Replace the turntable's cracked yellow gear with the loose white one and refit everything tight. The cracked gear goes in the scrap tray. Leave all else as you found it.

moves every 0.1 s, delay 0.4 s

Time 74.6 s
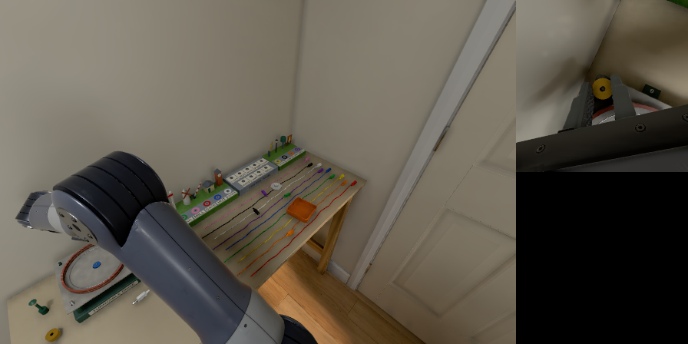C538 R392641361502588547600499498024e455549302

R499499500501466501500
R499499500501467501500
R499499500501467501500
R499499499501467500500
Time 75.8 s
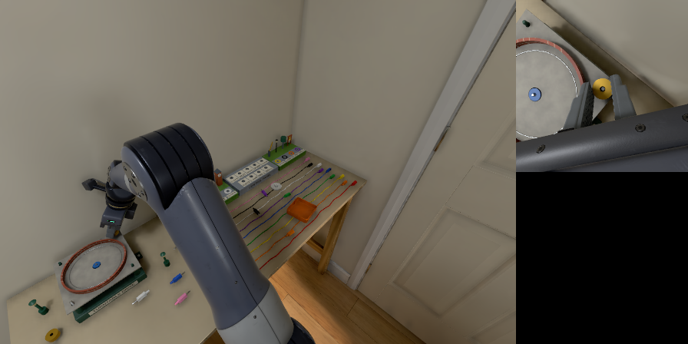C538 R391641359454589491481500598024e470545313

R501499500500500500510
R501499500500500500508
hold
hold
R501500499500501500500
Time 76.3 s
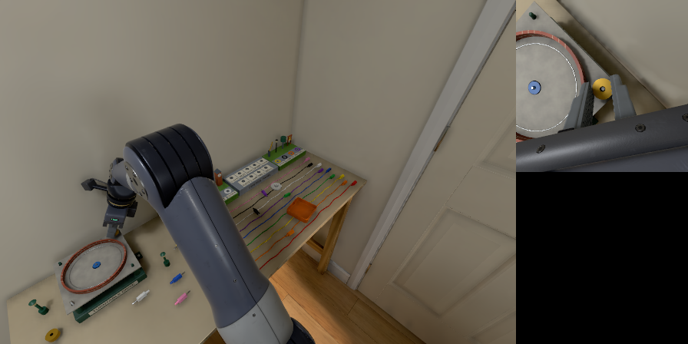C538 R391641360454588489476500597024e469546315

R501499500500516500500
R501497501500534500500
R501496500500541500500
R500497500500539500500
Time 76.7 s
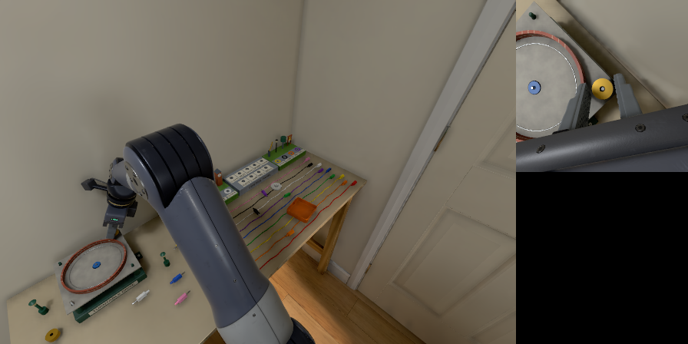C538 R391641360454588489476500597032e469546315

R500498501500535500500
R501498501500534501500
R501498501500534501500
R502499501499534500500
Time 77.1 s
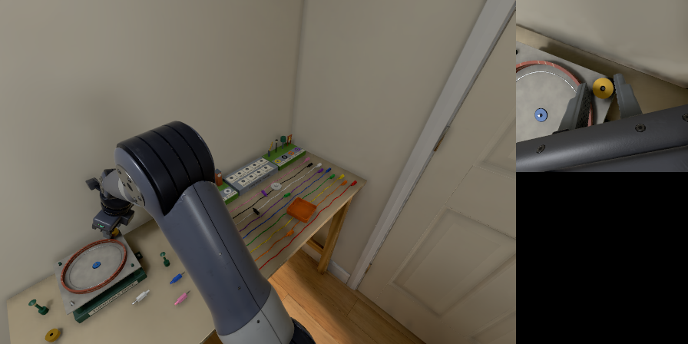C538 R391641360455589511524500597032e471542309

R502499501499535500500
R502500501500538500500
R502501501500543500500
R502502501499548500500
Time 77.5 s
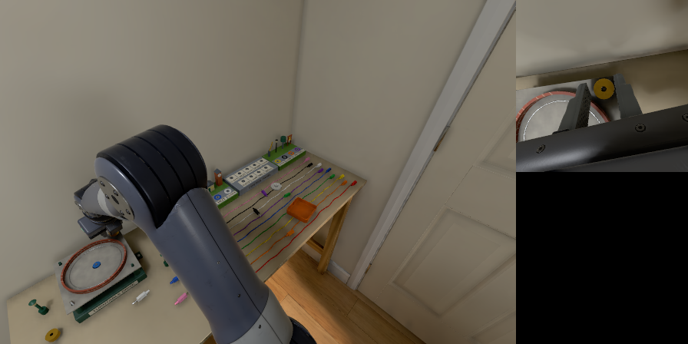C538 R391640360466588532569500573032e470541303

R502502501499552500500
R502502500500544500482
R502501499501523500500
hold
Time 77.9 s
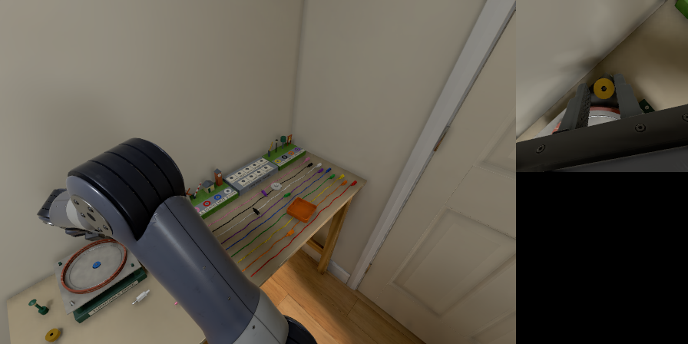C538 R392640361491588546598500520032e463544301

hold
R499499500500489501500
R499499501500467501500
R498499501500452501500
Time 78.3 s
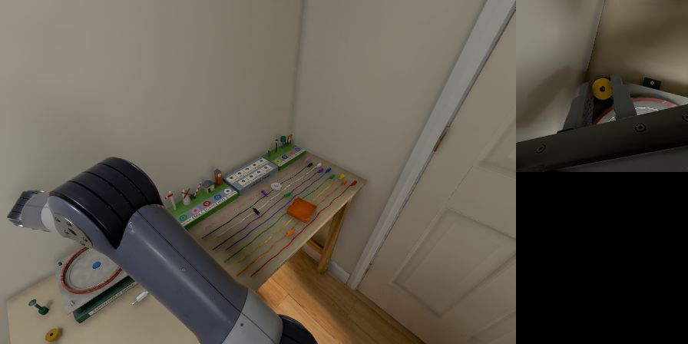C538 R392641361515588545595499470024e452552302

R498499500500450501500
R498499500500454501500
R498499500500459501500
R499499500501464501500
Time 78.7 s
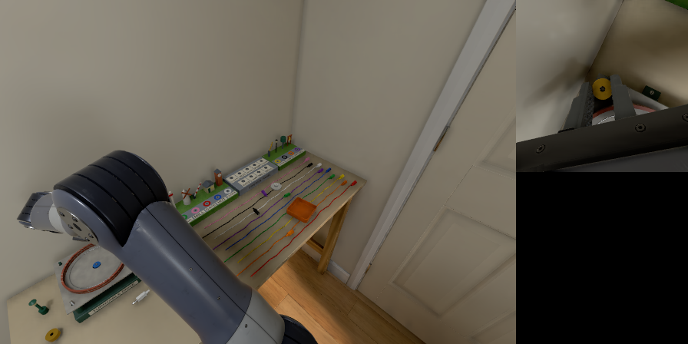C538 R392641361500588547600499502023e456549302

R499499500501466501500
R499499500501467500500
R500499500501467500500
R500499499500467501500
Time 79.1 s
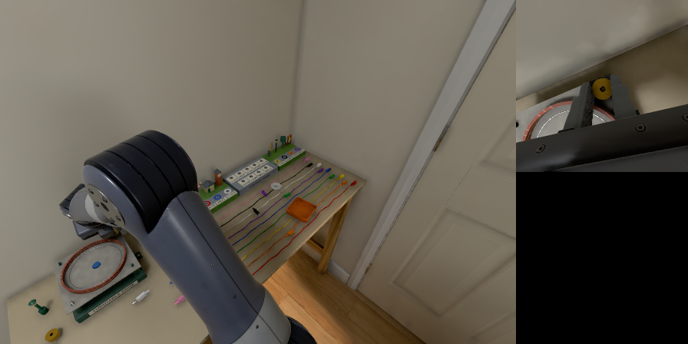C538 R391641361470589536577500564023e466542302

R500499499500465500500
R500499499501460500500
R501499498501458501510
R501499499501474501508
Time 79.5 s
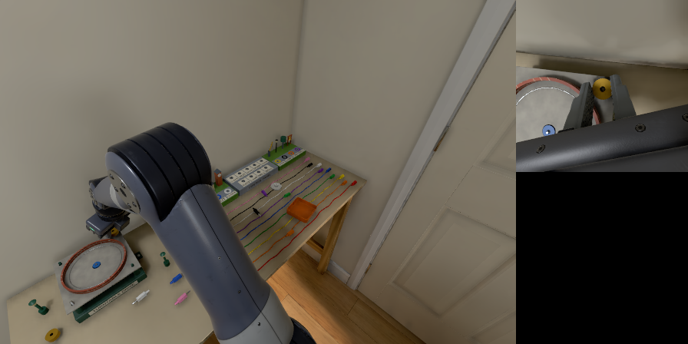C538 R391641360456589516535500594023e471541306

hold
R501499499500499500500
R501499499500503500500
R501499500500520500500
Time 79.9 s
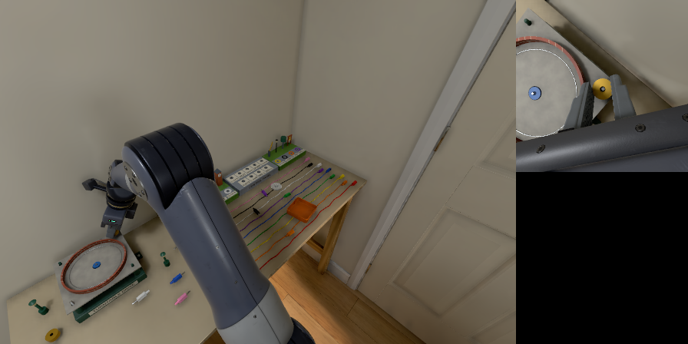C538 R391641360454588490479500598028e470545314

R501497501500537500500
R501496500500542500500
R500497500499537500500
R501498501499534500500
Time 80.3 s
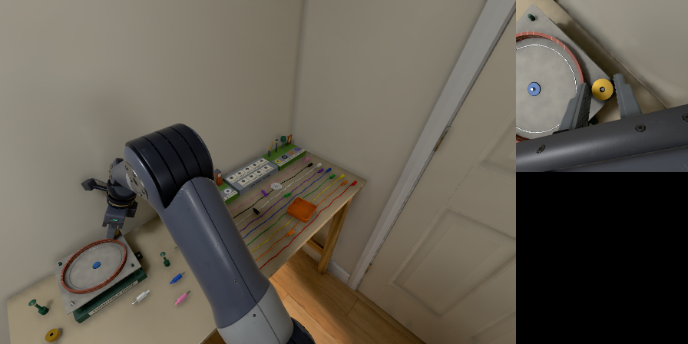C538 R391641360454588491481500598031e469546315

R501498502500534500500
R501498501500534501500
R501499501500534501500
R502500501499535500500
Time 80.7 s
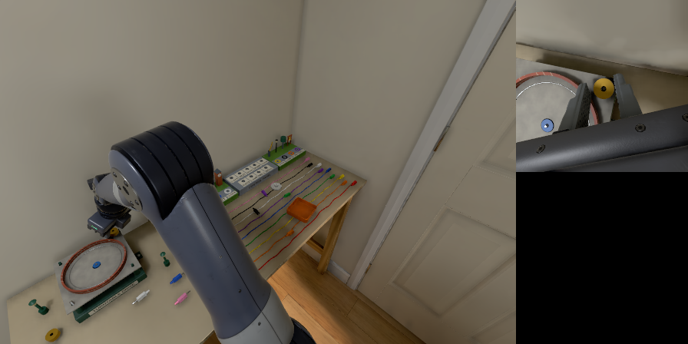C538 R391640360457589518539500592031e471541307

R502501501499539500500
R502501501500545500500
R502501501500549500500
R503502500500552500482
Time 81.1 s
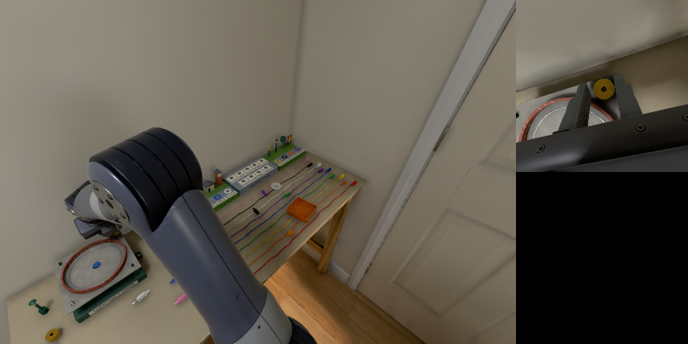C538 R391640361471588537579500562031e468541302

R503502499500541500500
R502500499500519500500
hold
hold
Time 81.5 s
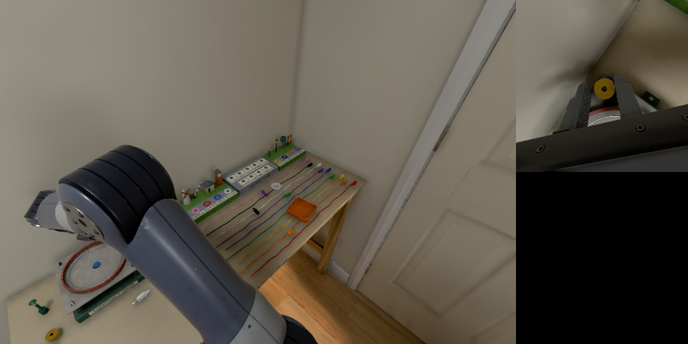C538 R392641361502588547600500497031e459546301

R499500500500485501500
R498500501500462501500
R498500500499450501500
R498500500500449501500
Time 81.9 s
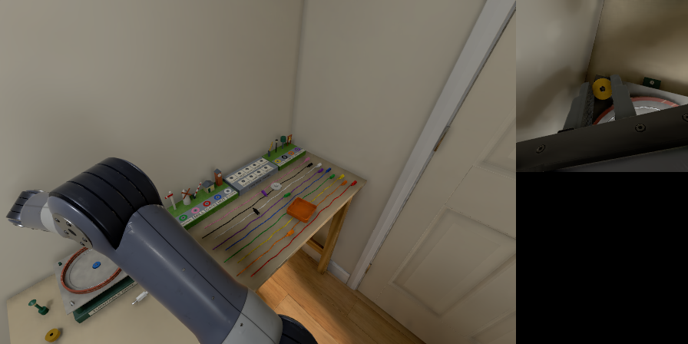C538 R392641361515588545595499470024e452552302

R498499500500454501500
R499499500500460500500
R499499500501465500500
R499499499501466500500
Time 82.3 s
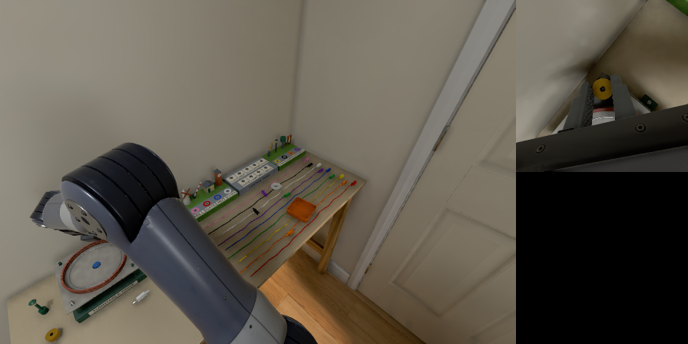C538 R391641361489588545597500524024e460546301

R499499499501467500500
R500499499501467501500
R500500499501467501500
R500500499501463500500
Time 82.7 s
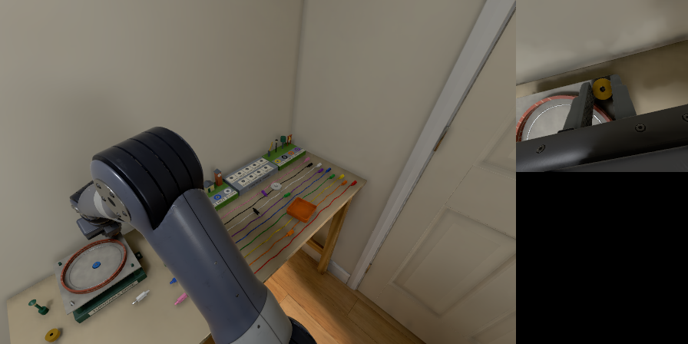C538 R391641361465589530566500575024e468541303

R501500499501458500500
R501500498501461500500
R501500499501477500500
hold
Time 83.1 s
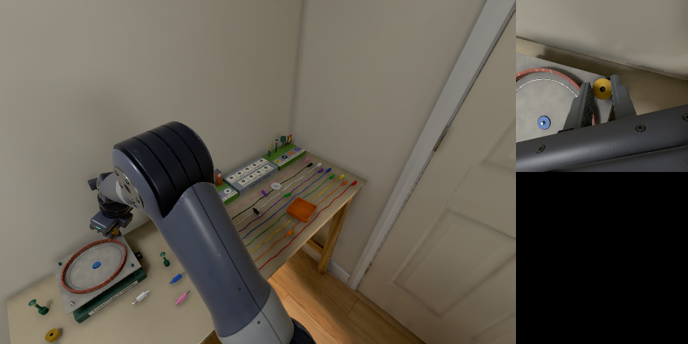C538 R391641360454588509521501598024e471542308

hold
hold
hold
R501500500501500500510
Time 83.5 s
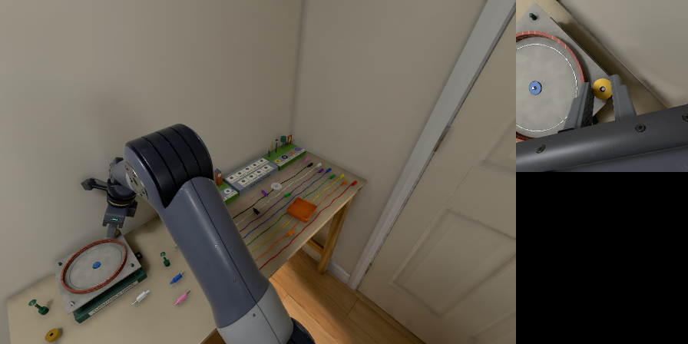C538 R391641359455588488476501597024e469546315

R501500500501500500507
hold
hold
R501499500500506500500
R501498500500524500500
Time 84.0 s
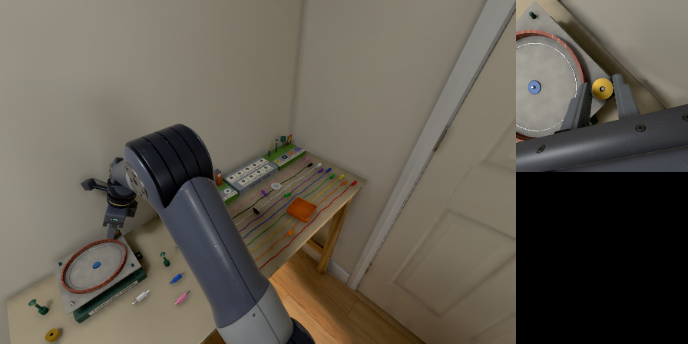C538 R391641360455588488476500597032e469546315

R501497500500539500500
R501496500500541501500
R500497501500537501500
R501497501500534500500
